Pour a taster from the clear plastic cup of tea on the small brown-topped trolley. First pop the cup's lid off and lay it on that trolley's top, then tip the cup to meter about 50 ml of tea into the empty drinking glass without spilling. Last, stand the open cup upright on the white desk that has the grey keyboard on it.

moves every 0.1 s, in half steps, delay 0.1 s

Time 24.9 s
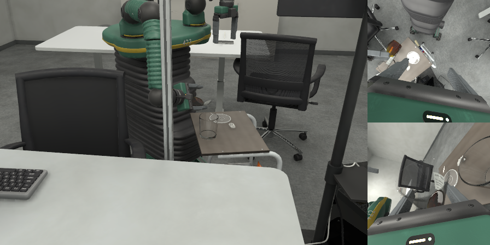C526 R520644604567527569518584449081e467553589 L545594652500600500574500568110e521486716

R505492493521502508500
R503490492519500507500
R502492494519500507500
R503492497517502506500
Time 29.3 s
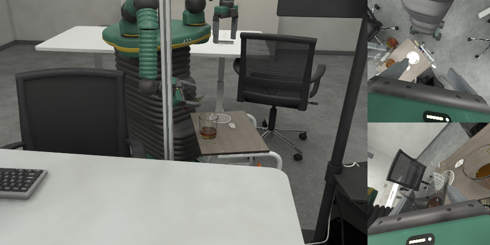C526 R511642605571538560526564428081e463543590 L545594652500600500574500568110e521486716

R462488495483498494500
R475490497489498496500
hold
hold
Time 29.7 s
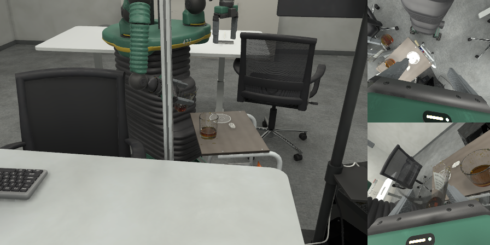C526 R504641604572542555529554421081e458537590 L545594652500600500574500568110e521486716

hold
hold
hold
hold
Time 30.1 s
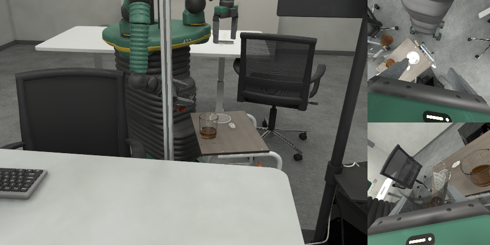C526 R504641604572542555529554421081e458537590 L545594652500600500574500568110e521486716

hold
hold
hold
hold
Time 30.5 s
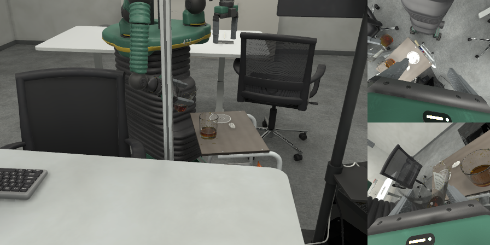C526 R504641604572542555529554421081e458537590 L545594652500600500574500568110e521486716

hold
hold
hold
hold
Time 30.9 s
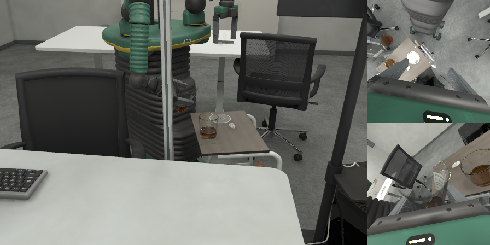C526 R504641604572542555529554421081e458537590 L545594652500600500574500568110e521486716

hold
hold
hold
hold
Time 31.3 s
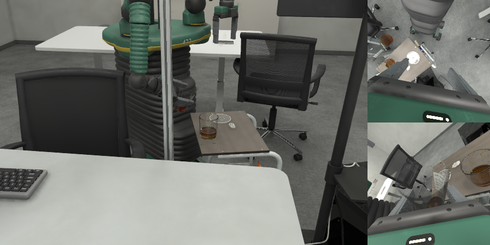C526 R504641604572542555529554421081e458537590 L545594652500600500574500568110e521486716

hold
hold
hold
hold
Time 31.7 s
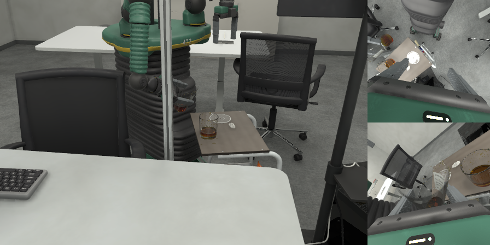C526 R504641604572542555529554421081e458537590 L545594652500600500574500568110e521486716

R498496495498500499500
R492494482494500498500
R483490464487500495500
R477486447481500493500
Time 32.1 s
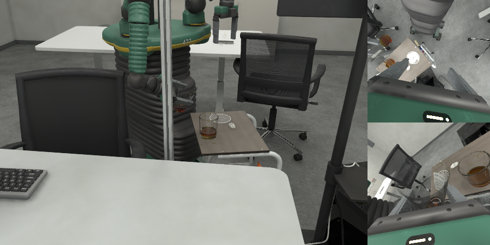C526 R503640601572543554529552420081e457537590 L545594652500600500574500568110e521486716

R469484427476500491500e477496498
R462482412472502490500e472500496
R456480403470506489500e463500495
R453478402471508492500
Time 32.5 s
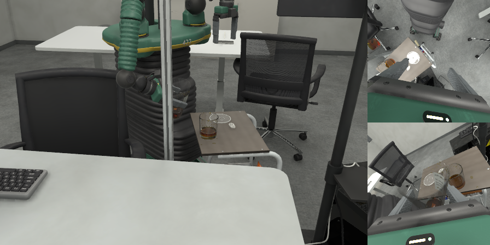C526 R496637584576547545532534411081e452536590 L545594652500600500574500568110e521486716

R448478402473514492500
R445478405477520494500
R441480406480528497500
R438480407484534498500
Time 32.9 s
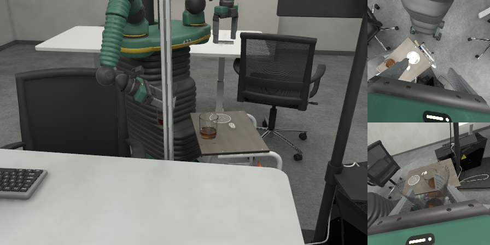C526 R484634563582550527522515404081e442536589 L545594652500600500574500568110e521486716

R435478408486536497500
R436478407488538498500
R441480404489540500500
R444482401491542501500e478502503
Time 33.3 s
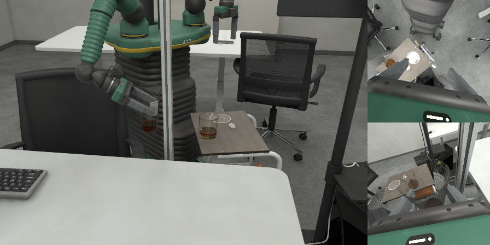C526 R470630542586551499495505400081e432535590 L545594652500600500574500568110e521486716

R450482397494544500500
R457484395496544501500
R461486392496544501500
R466486390498544499500
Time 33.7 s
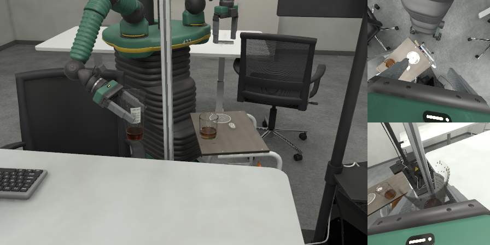C526 R460627519581550470465501406081e427536590 L545594652500600500574500568110e521486716

R468486388500546500500
R469486387500546500500
R469488391500544500500
R473490399497542501500
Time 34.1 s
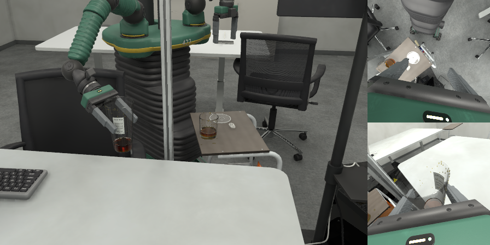C526 R452625495568550446438501422081e427540589 L545594652500600500574500568110e521486716

R482500421497534501500
R490508445500524500500
R500518470500512500500
R507524488
